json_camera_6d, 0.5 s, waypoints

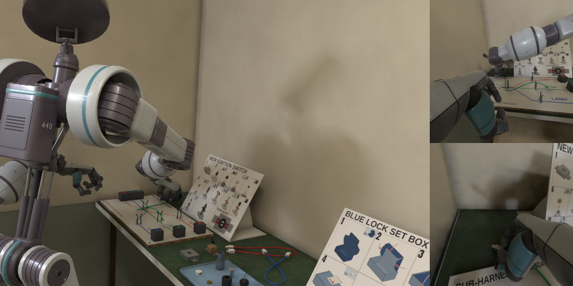R -225 295 2198, -8 87 49, 100 7 4, 0, tips 26 44 132, 27 73 136, 9 56 78. L -520 214 1871, 44 90 3, -55 30 -78, 9, tips 24 -37 133, 26 -80 135, 8 -54 93. Base. Camera 1481, 6 -98 -17
{"right": {"position": [-0.225, 0.295, 2.198], "rotation": [-0.003, -0.496, 0.868, 0.997, 0.068, 0.043], "gripper": 0.000, "thumb": [0.026, 0.044, 0.132], "index": [0.027, 0.073, 0.136], "middle": [0.009, 0.056, 0.078]}, "left": {"position": [-0.520, 0.214, 1.871], "rotation": [0.710, -0.333, -0.620, -0.546, 0.297, -0.784], "gripper": 0.009, "thumb": [0.024, -0.037, 0.133], "index": [0.026, -0.080, 0.135], "middle": [0.008, -0.054, 0.093]}, "base": [0.000, 0.000, 0.000]}

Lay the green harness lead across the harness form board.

{"right": {"position": [-0.226, 0.302, 2.200], "rotation": [-0.008, -0.495, 0.869, 0.998, 0.052, 0.039], "gripper": 0.015, "thumb": [0.025, 0.032, 0.134], "index": [0.026, 0.084, 0.135], "middle": [0.009, 0.054, 0.084]}, "left": {"position": [-0.519, 0.214, 1.873], "rotation": [0.710, -0.333, -0.620, -0.546, 0.297, -0.784], "gripper": 0.009, "thumb": [0.024, -0.037, 0.133], "index": [0.026, -0.079, 0.135], "middle": [0.008, -0.054, 0.093]}, "base": [0.000, 0.000, 0.000]}
